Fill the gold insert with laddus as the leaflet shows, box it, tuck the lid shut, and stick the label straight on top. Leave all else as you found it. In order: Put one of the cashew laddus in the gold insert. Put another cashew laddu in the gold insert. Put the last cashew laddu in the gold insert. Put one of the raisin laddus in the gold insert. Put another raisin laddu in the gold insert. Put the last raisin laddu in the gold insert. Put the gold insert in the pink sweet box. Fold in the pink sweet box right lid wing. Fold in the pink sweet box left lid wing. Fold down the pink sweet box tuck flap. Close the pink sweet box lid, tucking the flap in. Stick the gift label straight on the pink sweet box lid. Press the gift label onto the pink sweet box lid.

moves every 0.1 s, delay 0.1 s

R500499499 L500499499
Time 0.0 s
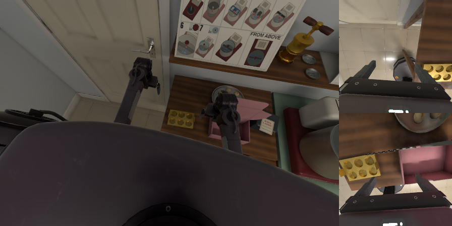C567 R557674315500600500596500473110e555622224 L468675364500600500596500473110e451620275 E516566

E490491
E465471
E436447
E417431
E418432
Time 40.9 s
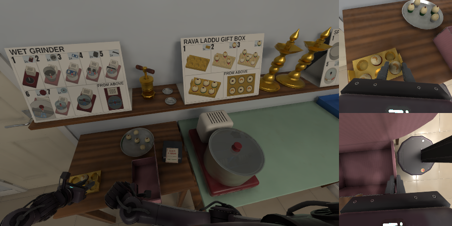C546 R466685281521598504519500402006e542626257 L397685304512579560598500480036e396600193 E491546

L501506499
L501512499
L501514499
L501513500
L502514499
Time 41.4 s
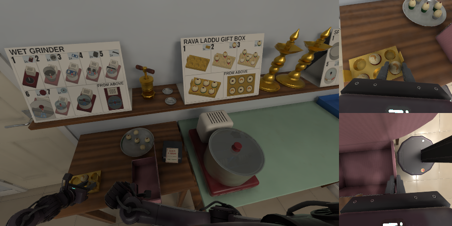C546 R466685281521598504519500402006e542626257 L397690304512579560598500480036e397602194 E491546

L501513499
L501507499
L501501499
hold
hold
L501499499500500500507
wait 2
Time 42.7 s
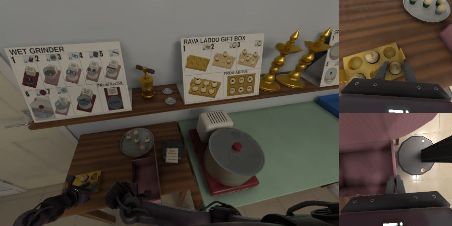C546 R466685281521598504519500402006e542626257 L397694304512579560598499480043e398604196 E491546

L505471506
L514477519
L522487531499500501500
L527495538
L528500540499500500500
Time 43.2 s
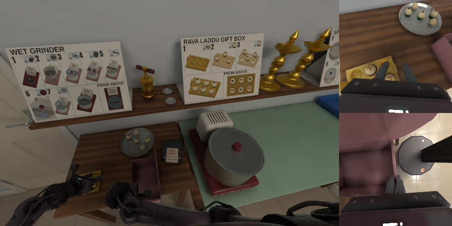C546 R466685281521598504519500402006e542626257 L404684315512580559598500480043e397604199 E491546

L528501540498500500500
L528501539
L529501539499500501500
L529501539498500501500
L529500539
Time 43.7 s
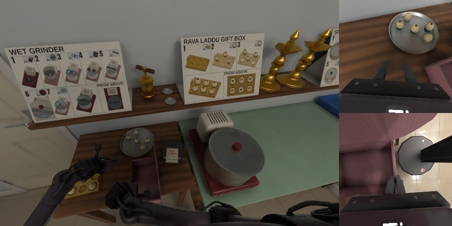C546 R466685281520598504519500402006e542626257 L419685337511581557598500480043e403616219 E491546

L529500540499500500500
L528501540499500500500
L528500540499500500500
L528500539498500501500
L528500539
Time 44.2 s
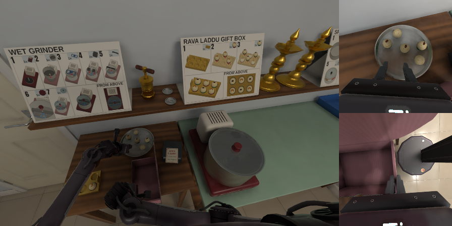C546 R466685281521598504519500402006e541626257 L434686360511583555598500480043e414620242 E491546

L529501539499500500500
L523500529499500500500
L511498513
hold
hold
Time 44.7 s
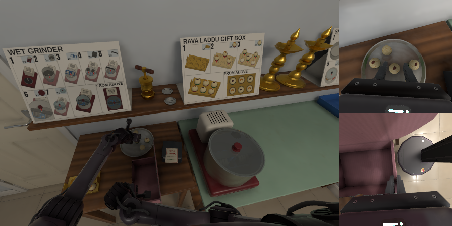C546 R466685280520598504519500402006e541626256 L444687374511584553598500480043e424617260 E491546

hold
hold
hold
L502500500
L501500500
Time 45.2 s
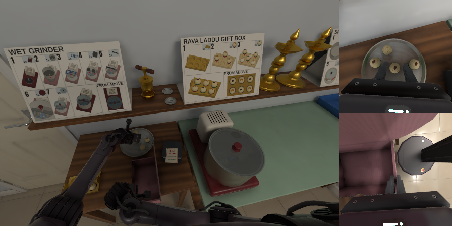C546 R466685281521598504519500402006e541626257 L444687375511584553598500480043e424617260 E491546

hold
hold
hold
L501507499500500500507
L501516498
L501519498
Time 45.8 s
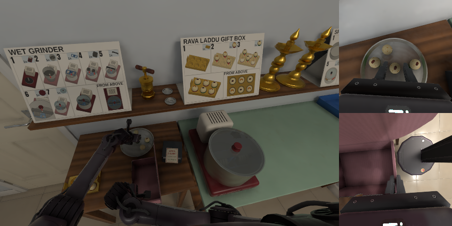C546 R466685281521598504519500402006e541626257 L444690375511584553598500480043e424617261 E491546

L501517499
L500509499
hold
hold
hold
hold
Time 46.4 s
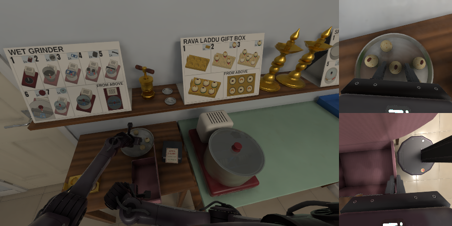C546 R466685281521598504519500402006e541626257 L444696375511584553598500480050e426616263 E491546

hold
L501499499500500500497
L502499499500500500496
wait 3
L500499499500500501497
hold
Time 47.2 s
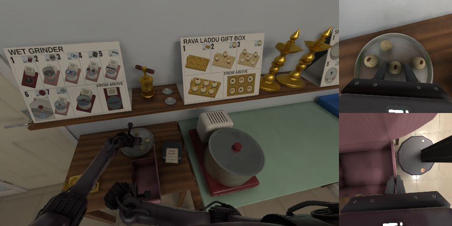C546 R466685281521598504519500402006e541626257 L444696375511584553598500480046e426616263 E491546

L501498499500500500497
hold
L501499499500500500497
hold
L501499499500500500497
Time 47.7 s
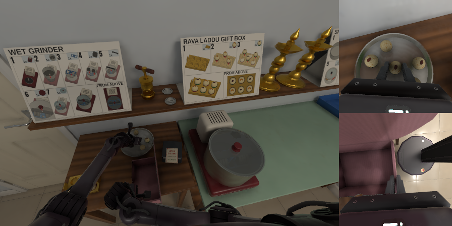C546 R466685281521598504519500402006e541626257 L444696375511584553598500480037e426616263 E491546

hold
hold
L501490499
L501475499501500500497
L496468495501500500496
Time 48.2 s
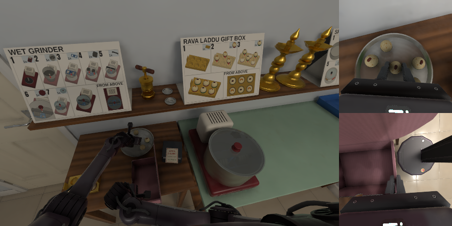C546 R466685280521598504519500402006e541626257 L444694374511584552598500480035e426616262 E491546

L486471486500502500508
L475481478500504500500
L466493471500505500500
L462499467500505500500
L462500467500505500500e474496475
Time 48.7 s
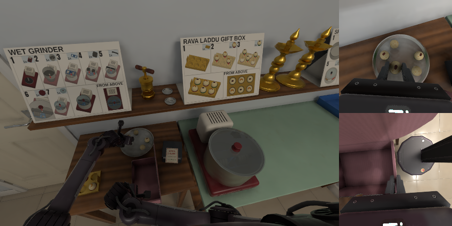C546 R466685281521598504519500402006e541626257 L434683366513584553597500476034e416618251 E491546

L462501467500505500500
L462501466500505500500
L462501466500506500500
L462501466500506500500
L462501466499505500500
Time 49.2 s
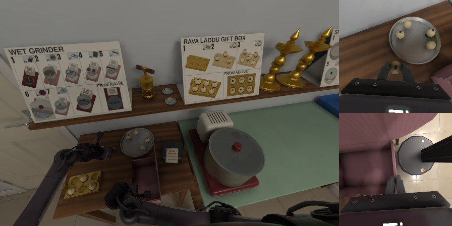C546 R466685281521598504519500402006e542626257 L412683347518584551594500466034e403615236 E491546

L462501466500505500500
L462501466500505500500
L462500466500505500500
L462500466500505500500
L462501466500505500500
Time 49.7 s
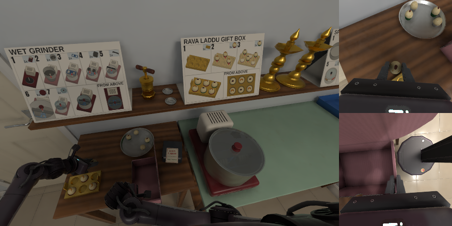C546 R466685281521598504519500402006e542626257 L391684329523584549590500457034e393608224 E491546

L462501466500505500500
L462500466500505500500
L471499474500504500500
L487500488
hold
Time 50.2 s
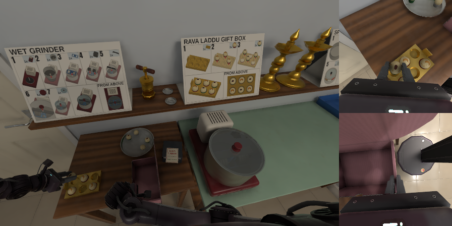C546 R467685281521598504519500402006e542626257 L370685312528584547586500449034e386599219 E491546

L502499500499500501500
L502498499
hold
hold
hold
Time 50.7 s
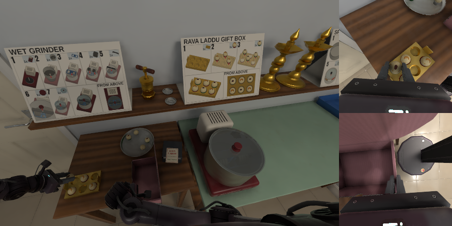C546 R467685281521598504519500402006e542626257 L369685311528584546586500448034e385599219 E491546

hold
hold
L501499498
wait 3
L502505499
L502511499
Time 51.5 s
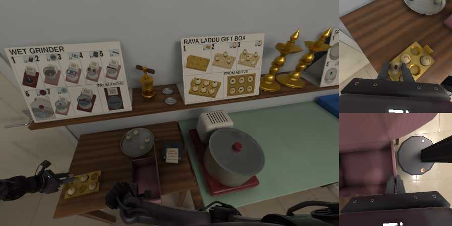C546 R467685281521598504519500402006e542626257 L369685311528584546586500448034e385599219 E491546

L501514499
L501513499
L501513499
L501512499
L502507499
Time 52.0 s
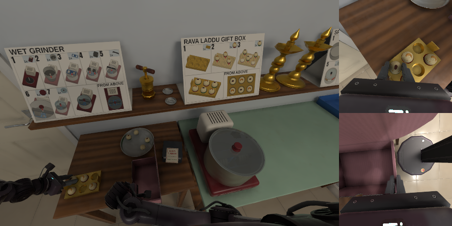C546 R467685281521598504519500402006e542626257 L369693311528584546586500448034e387601223 E491546

hold
hold
L501499498500500500510
L501499498500500500509
L501499499
hold
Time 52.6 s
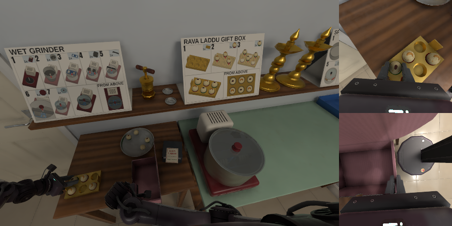C546 R467685281521598504519500402006e542626257 L369695311528584546586500448034e387602224 E491546

hold
hold
L501496499
L502483499
L504470501
L516472509
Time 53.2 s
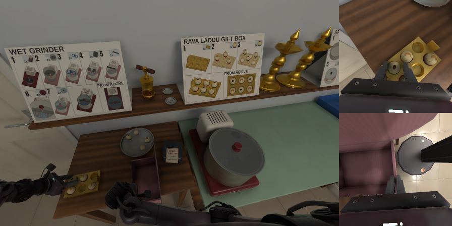C546 R467685281521598504519500402006e542626257 L369692311528584546586500448043e387601222 E491546

L529482518500499500500
L539492525500498500500
L542497529500497500500
L543500530
L544500529500498500500
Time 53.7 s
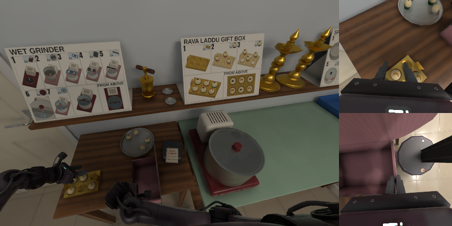C546 R467685281521598504519500402006e542626257 L385684322526585546587500451043e389604222 E491546

L544500528500497500500e519518517
L543500528
L543500529500498501500
L543500529500497501500
L544501529
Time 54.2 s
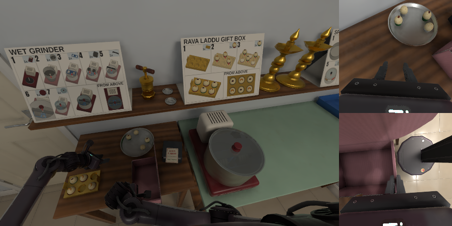C546 R466685281521598504519500402006e542626257 L408685338524585547589500455043e398612232 E491546

L544501528500498500500
L543500528500497500500
L543500528
L543500528500498501500
L543500529500497501500
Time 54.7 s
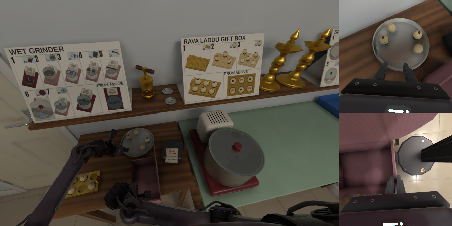C546 R466685281521598504519500402006e541626257 L432686355522585548591500458043e410617245 E491546

L543500529500497500500
L543500528500498500500
L543500528500498500500
L540500526500498501500
L525499515
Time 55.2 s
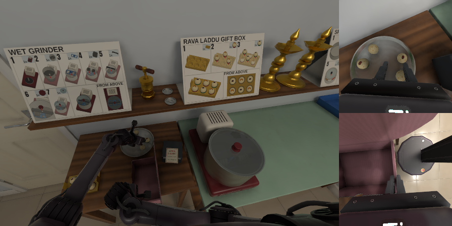C546 R466685281521598504519500402006e541626257 L456687371520585548593499463043e425616262 E491546

hold
L500499498
hold
L500501499500500500507
L501508499
